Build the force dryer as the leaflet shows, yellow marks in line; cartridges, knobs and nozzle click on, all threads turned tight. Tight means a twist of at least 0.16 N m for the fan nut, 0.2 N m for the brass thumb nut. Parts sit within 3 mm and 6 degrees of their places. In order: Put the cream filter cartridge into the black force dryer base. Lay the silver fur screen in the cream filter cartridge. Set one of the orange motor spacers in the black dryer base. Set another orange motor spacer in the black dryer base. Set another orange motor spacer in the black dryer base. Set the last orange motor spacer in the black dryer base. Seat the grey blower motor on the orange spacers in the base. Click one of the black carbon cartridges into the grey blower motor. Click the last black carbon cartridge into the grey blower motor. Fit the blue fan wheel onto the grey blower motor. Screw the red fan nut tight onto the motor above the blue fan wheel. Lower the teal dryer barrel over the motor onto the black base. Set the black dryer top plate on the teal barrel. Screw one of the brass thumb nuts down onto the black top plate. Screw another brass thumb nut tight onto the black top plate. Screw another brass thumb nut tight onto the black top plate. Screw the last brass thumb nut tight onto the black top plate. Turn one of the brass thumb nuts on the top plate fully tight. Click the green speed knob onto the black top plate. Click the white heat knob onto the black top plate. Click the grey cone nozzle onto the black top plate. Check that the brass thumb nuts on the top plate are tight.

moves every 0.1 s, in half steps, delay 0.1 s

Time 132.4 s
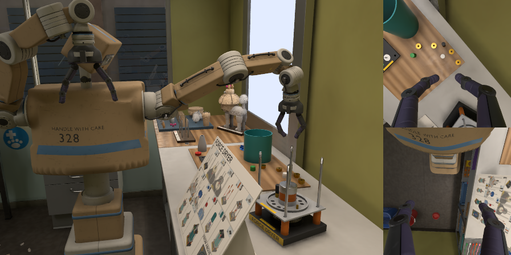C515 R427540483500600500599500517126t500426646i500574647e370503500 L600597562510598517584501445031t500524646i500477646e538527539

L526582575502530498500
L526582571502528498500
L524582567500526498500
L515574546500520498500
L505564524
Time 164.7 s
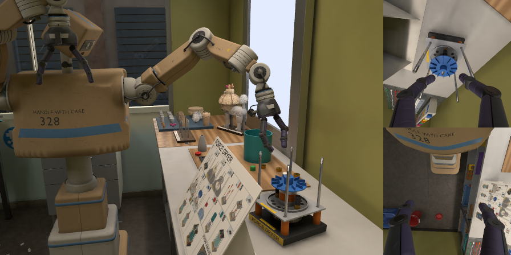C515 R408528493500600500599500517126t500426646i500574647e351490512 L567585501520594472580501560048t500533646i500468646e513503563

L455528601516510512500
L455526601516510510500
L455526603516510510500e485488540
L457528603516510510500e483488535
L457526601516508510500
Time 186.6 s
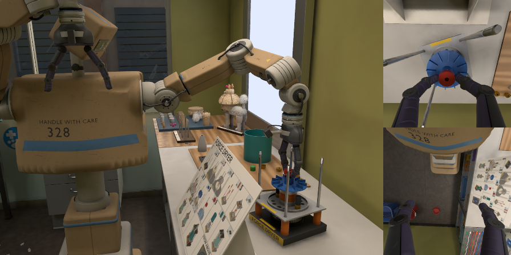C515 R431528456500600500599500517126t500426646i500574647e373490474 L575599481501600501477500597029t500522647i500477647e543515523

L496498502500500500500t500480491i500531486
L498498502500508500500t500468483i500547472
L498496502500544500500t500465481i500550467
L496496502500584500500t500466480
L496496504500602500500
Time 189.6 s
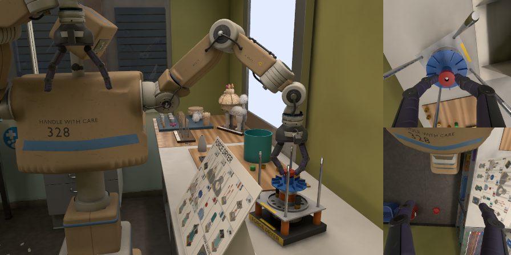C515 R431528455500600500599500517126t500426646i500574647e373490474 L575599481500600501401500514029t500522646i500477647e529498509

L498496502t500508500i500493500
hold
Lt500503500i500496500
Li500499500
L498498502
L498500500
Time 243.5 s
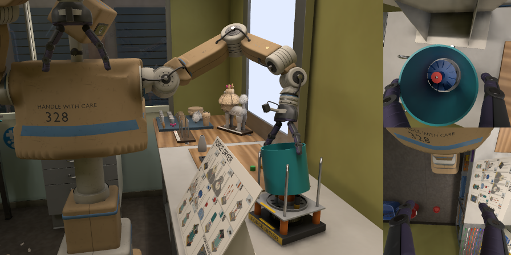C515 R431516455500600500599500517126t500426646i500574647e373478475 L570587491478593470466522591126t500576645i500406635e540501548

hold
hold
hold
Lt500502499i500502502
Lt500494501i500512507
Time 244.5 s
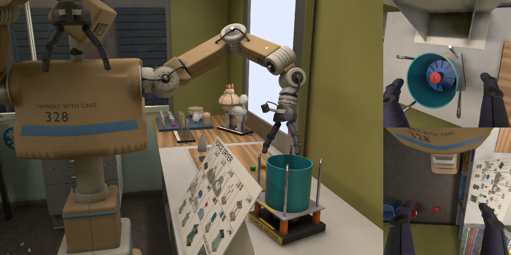C515 R431516456500600500599500517126t500426646i500574647e373478475 L569587492478593469465522591126t500577645i500411638e540502548

Lt500498501i500508505
Lt500500501i500509505
Li500509504
Lt500499500i500507504
Lt500497500i500505503
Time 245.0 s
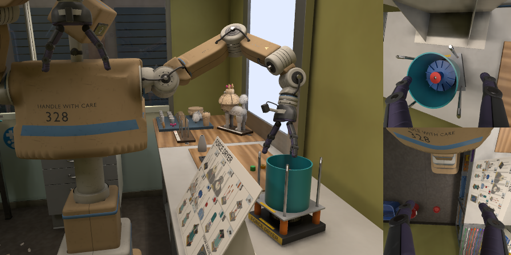C515 R431516455500600500599500517126t500426646i500574647e373478475 L569587492478593469465522591126t500576646i500423644e540502548

Lt500497500
Lt500497500i500505501
Li500506501
Lt500496500i500505500
Lt500496500i500505500
Lt500496500i500504500
Lt500497500i500505500
Lt500497500i500504500
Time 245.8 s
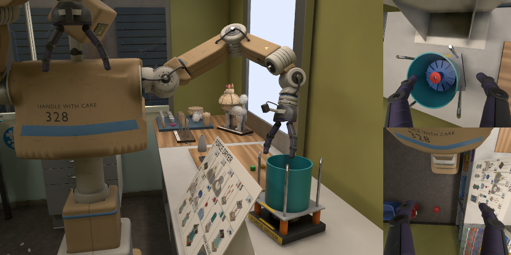C515 R431516455500600500599500517126t500426646i500574647e373478475 L569587492478593469465522591115t500566646i500435647e540502548

Lt500497500i500504500
Lt500497500i500504500
Lt500497500i500504500
Lt500497500i500504500
Lt500503500i500504500
Li500504500
Li500504500
Li500504500
Li500504500
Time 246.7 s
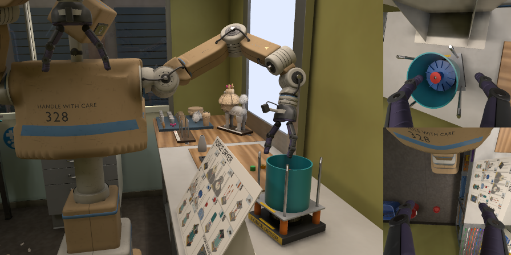C515 R431516455500600500599500517126t500426646i500574647e373478475 L569587492478593469465522591104t500566646i500445647e540502548

Li500504500
Li500504500
Li500504500
Li500505500
Li500505500
Li500505500
Li500505500
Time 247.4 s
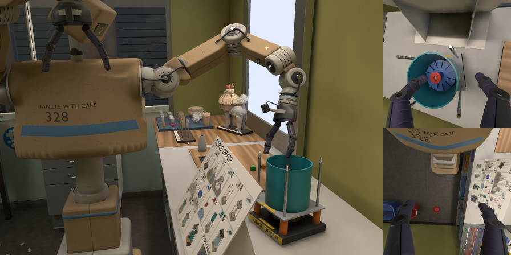C515 R431516455500600500599500517126t500426646i500574647e373478475 L569587492478593469465522591096t500566646i500453647e540502548

Li500505500
Li500505500
Li500505500
Li500505500
Li500505500
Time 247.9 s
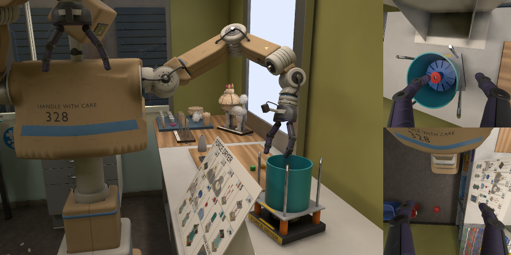C515 R431516455500600500599500517126t500426646i500574647e373478475 L569587492478593469465522591089t500566646i500460647e540502548

Li500505500
Li500505500
Li500505500
Li500505500
Li500505500
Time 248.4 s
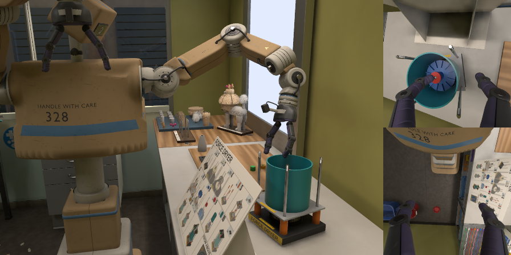C515 R431516455500600500599500517126t500426646i500574647e373478475 L569587492478593469465522591083t500566646i500467647e540502548

Li500505500
Li500505500
Li500505500
Li500505500
Li500505500
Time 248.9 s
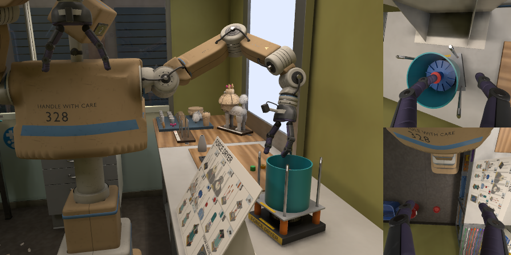C515 R431516455500600500599500517126t500426646i500574647e373478475 L569587492478593469465522591076t500566646i500474647e540502548

Li500505500
Li500505500
Li500505500
Li500505500
Li500505500
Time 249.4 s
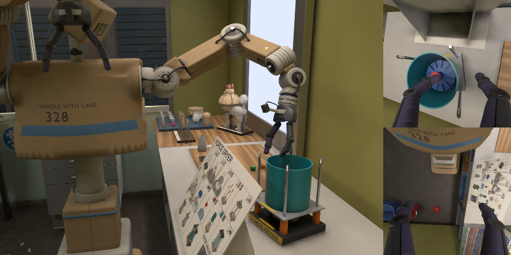C515 R431516455500600500599500517126t500426646i500574647e373478475 L569587492478593469465522591069t500566646i500481647e540502548

Li500506500
Li500506500
Li500506500
Li500506500
Li500506500
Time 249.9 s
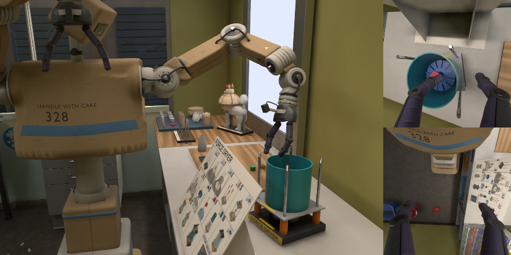C515 R431516455500600500599500517126t500426646i500574647e373478475 L569587492478593469465522591061t500566646i500489647e540502548

Li500506500
Li500506500
Lt500480500i500512494
Lt500485500i500503500
Lt500487499
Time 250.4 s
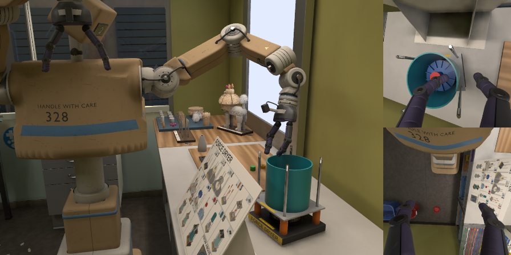C515 R431516455500600500599500517126t500426646i500574647e373478475 L569587492478593469465522591036t500552647i500500644e540502548

Lt500493499
Lt500494500i500498501
Lt500494500
Lt500495500
Lt500495500
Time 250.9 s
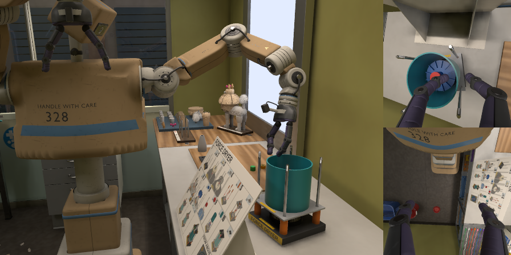C515 R431516455500600500599500517126t500426646i500574647e373478475 L569587492478593469465522591031t500543646i500496647e540502548

Lt500495500
Lt500495500
Lt500495500
Lt500495500
Lt500495500
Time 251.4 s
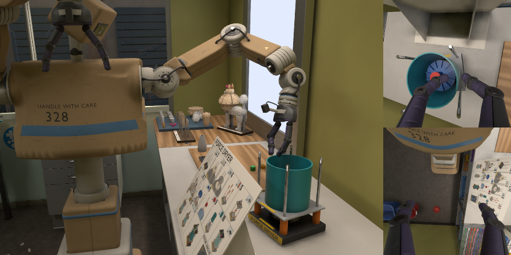C515 R431516455500600500599500517126t500426646i500574647e373478475 L569587492478593469465522591024t500536646i500496647e540502548

Lt500495500
Lt500495500
Lt500495500
Lt500495500
Lt500495500
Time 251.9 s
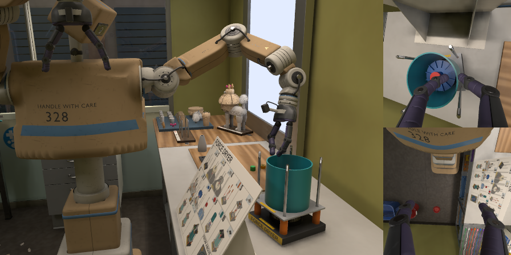C515 R431516455500600500599500517126t500426646i500574647e373478475 L569587492478593469465522591016t500529646i500496647e540502548

Lt500495500
Lt500495500
Lt500495500
Lt500495500
Lt500495500
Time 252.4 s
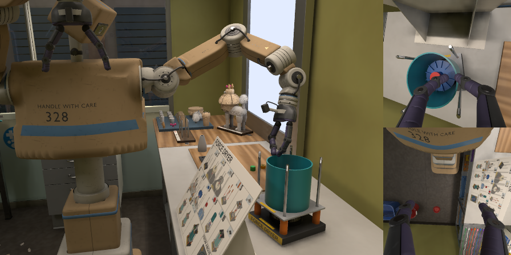C515 R431516456500600500599500517126t500426646i500574647e373478475 L569587492478593469465522591009t500521646i500496647e540502548

Lt500495500
Lt500494498i500510495
Lt500486494i500521488
Lt500479490i500530480
L498486500500500500500t500485493i500518488
L498464502502500500500t500502499i500491501
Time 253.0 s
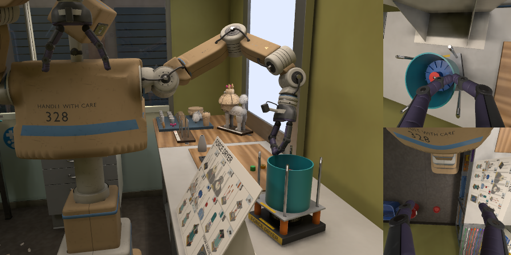C515 R431516456500600500599500517126t500426646i500574647e373478475 L569587492478593470465522591000t500517645i500506642e540501547

L496450506510504502500t500523502i500459506
L492454514520508505500t500531501i500450505
L490462514526508509500i500456503
L492468512526508509500t500513499
L494478508518508505500i500490499
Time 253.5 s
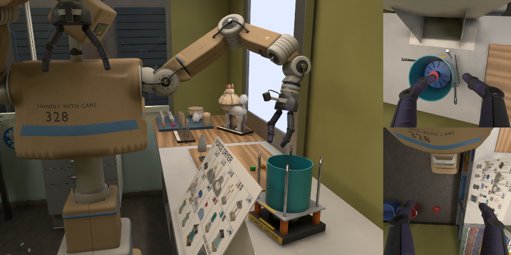C515 R431516455500600500599500517126t500426646i500574647e373478475 L568577494473595485469506595069t500545646i500460647e537492533

L496488506508504502500
Lt500499500
hold
hold
hold
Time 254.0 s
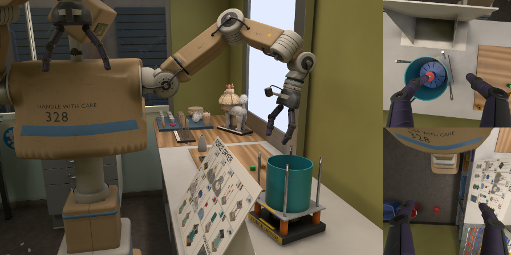C515 R431515456500600500599500517126t500426646i500574647e373478475 L568575495471595491472500596075t500546646i500454647e536491530

L487508530500506502500t500494500i500506500
L478518561500512502500t500496500i500505500
L472526585498516502500t500484499i500524497
L471530597500520502500t500495500i500505500e489494544
L469532603500522502500t500495500i500504500
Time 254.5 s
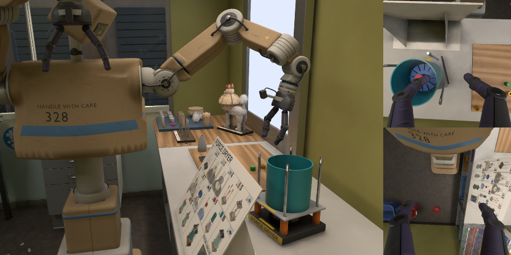C515 R431516456500600500599500517126t500426646i500574647e373478475 L564580508469595493480501598053t500536645i500467646e534490540

L467532601502522502500
L467534601502522502500
L469534601500522502500
L469532603500520502500
L469532601502520502500
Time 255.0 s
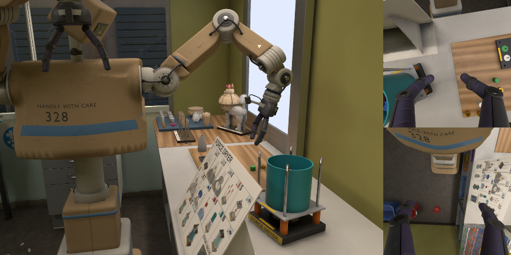C515 R431516455500600500599500517126t500426646i500574647e373478475 L557590535466594499500501600053t500535646i500466646e531490550

L467532603502522502500
L469532601502522502500
L469532601502522502500
L469532601502520502500
L467534601502522502500
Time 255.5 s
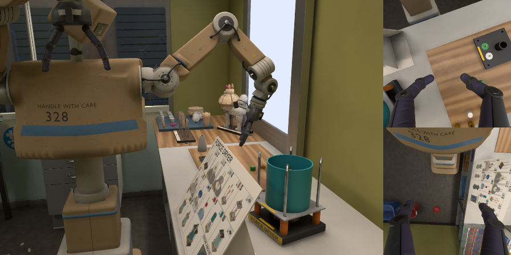C515 R431516455500600500599500517126t500426646i500574647e373478474 L549599562464593506519501598053t500535646i500466646e530492556

L469532599502522502500
L471532599502520502500
L469532599502520500500
L469532599502522500500
L469532601502522502500
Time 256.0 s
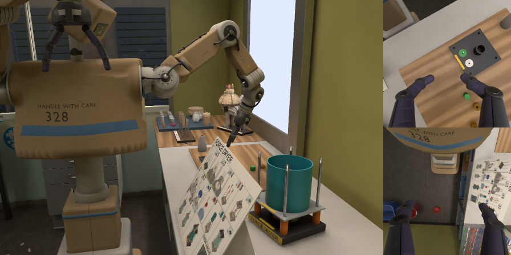C515 R431516456500600500599500517126t500426646i500574647e373478474 L541609588465593513537501593053t500535646i500466646e532498562

L469534601502522502500
L469534599504520500500
L469536599504520500500
L475538591504520500500e478552563
L482544565502514500500e462558577
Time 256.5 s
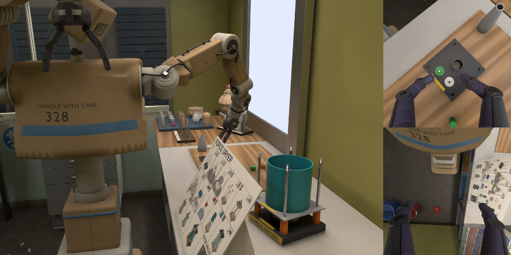C515 R431516456500600500599500517126t500426646i500574647e373478474 L533619614466592521554500584053t500535646i500466646e531510572

L487546532502506500500e466560565
L492530510e483542534
Le496518510
hold
L498496498500500500500
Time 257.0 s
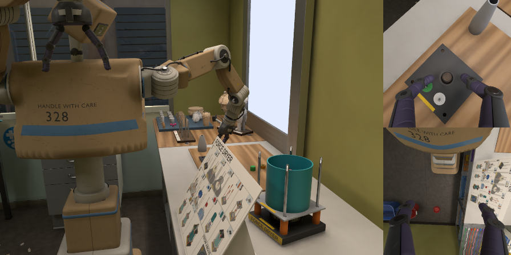C515 R431516456500600500599500517126t500426646i500574647e373479474 L532627621467591524558500582053t500535646i500466646e526518581

hold
hold
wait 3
L500498498
hold
hold
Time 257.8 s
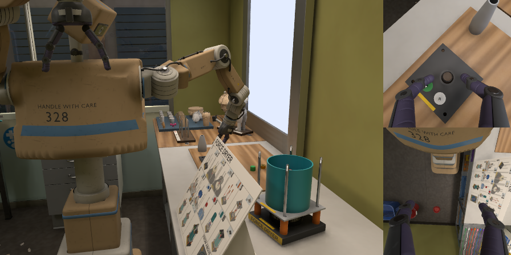C515 R431516456500600500599500517126t500426646i500574647e374479474 L532627620467591523558500582053t500535646i500466646e526518581

hold
L498516502t500497500i500505500e496526512
L498534502t500488498i500518496e491548522
L498544500t500495500i500508499e489556522
L498538498t500486497i500520495e491556518
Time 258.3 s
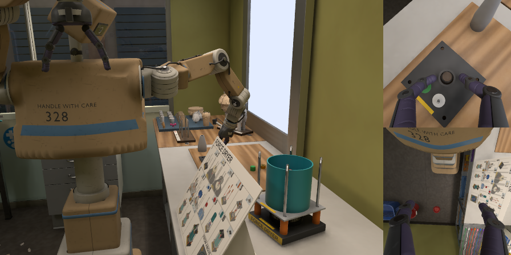C515 R431516456500600500599500517126t500426646i500574647e374479474 L532633620467592523558500582034t500527645i500477644e524525585

L498522498t500505501i500491502e494536510
Lt500506501i500489502
Lt500508502i500487503
Lt500497501i500502501
Lt500496500i500505500
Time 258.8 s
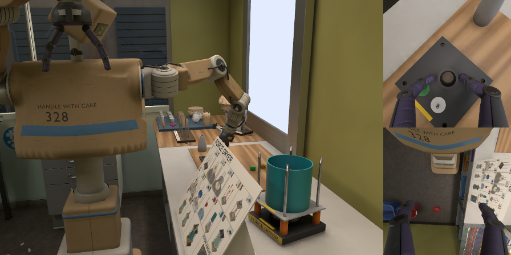C515 R431516456500600500599500517126t500426646i500574647e374479474 L532636620467591523558500582049t500533646i500467647e523529586

Lt500494500
Lt500494500i500506500
Li500506500
Lt500500499
Lt500493498i500510497
Lt500478492i500529488
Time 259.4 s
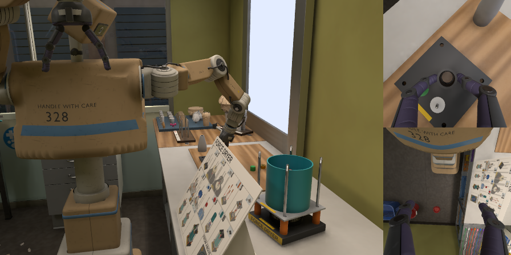C515 R431516456500600500599500517126t500426646i500574647e373479474 L532636620467591523558500582033t500526646i500476647e523529586

Lt500465484i500544474
Lt500463480i500549468
Lt500464480i500550468
Lt500464481
hold
Lt500465482
hold
L498494496
L503474480500506500500
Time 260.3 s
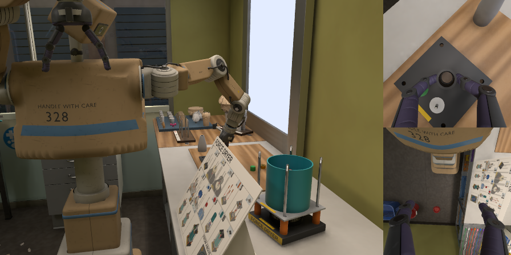C515 R431516456500600500599500517126t500426646i500574647e373479474 L532636620467591523558500582029t500522645i500476646e523529586

L509452460500512500500
L512434440500516500500
L514422430500520500500
L516416424500522500500
L516418426500520502500
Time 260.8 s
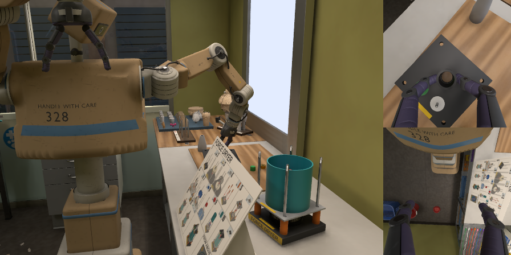C515 R431516456500600500599500517126t500426646i500574647e373479474 L535621607471591528568499573029t500522645i500476646e522511581

L516420426498520502500e497444472
L518422425498520502500
L516420428498520500500
L516420428498520500500
L516420426498520500500
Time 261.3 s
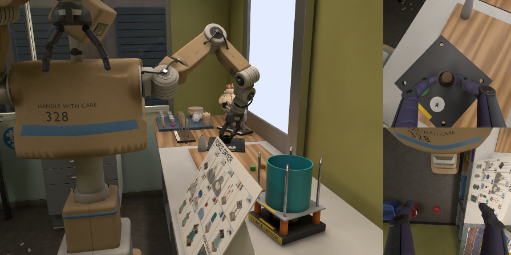C515 R431516456500600500599500517126t500426646i500574647e373478474 L540601587476591534581499559029t500522645i500476646e520496573

L518422423498522502500
L518424421498522502500
L518428417498522500500
L520434415498524500500
L521438411498526500500
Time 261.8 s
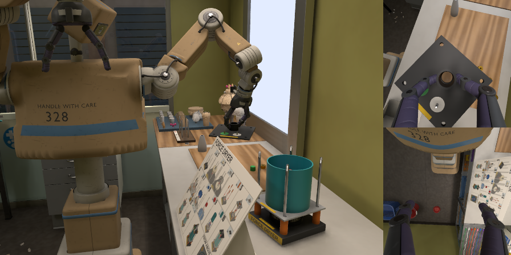C515 R431516455500600500599500517126t500426646i500574647e374478474 L546582567484591538591499541029t500522645i500476646e519484561

L521446407498526502500
L521454407498526502500
L523464403498528500500
L523470401498528500500
L523476397498528500500
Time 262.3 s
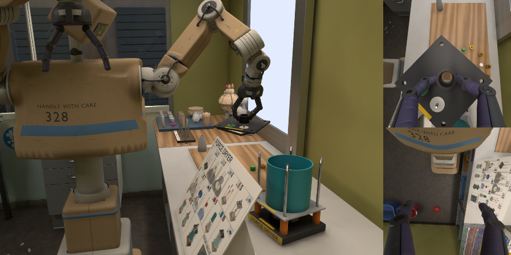C515 R431516455500600500599500517126t500426646i500574647e373478475 L553570541493591541599500517029t500522645i500476646e522479544

L523484397498528500500
L525492395498530500500
L525496397498530500500
L525498397498530500500
L525498395498532500500
